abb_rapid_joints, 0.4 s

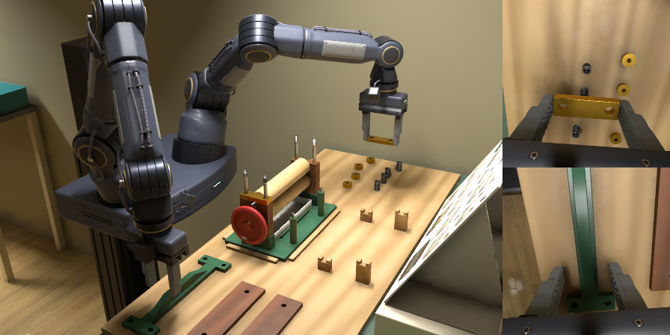R joints -16 30 -55 111 12 39 49, 376 -385 67, 0 1 -100, 100 0 0, 49. L joints -34 65 -86 74 50 80 51, 557 280 160, 0 0 -100, -100 1 0, 70. Torso joints 551. Base. Camera 995 -989 691, -50 76 -42, 84 54 -5
T_ROB_R: MoveAbsJ [-16.0,30.2,-54.5,111.4,11.9,39.4,49.4], vmax, fine, tool0;
T_ROB_R: g_MoveTo 49.1;
T_ROB_L: MoveAbsJ [-34.5,65.1,-86.2,74.1,49.5,80.2,51.0], vmax, fine, tool0;
T_ROB_L: g_MoveTo 69.7;
Set_torso [551.2];
Set_base [0.0,0.0,0.0];

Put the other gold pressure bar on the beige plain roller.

T_ROB_R: MoveAbsJ [-16.1,30.1,-54.6,111.3,11.9,39.5,49.4], vmax, fine, tool0;
T_ROB_L: MoveAbsJ [-51.7,62.5,-92.3,84.7,46.0,82.9,55.3], vmax, fine, tool0;
T_ROB_L: g_MoveTo 55.7;
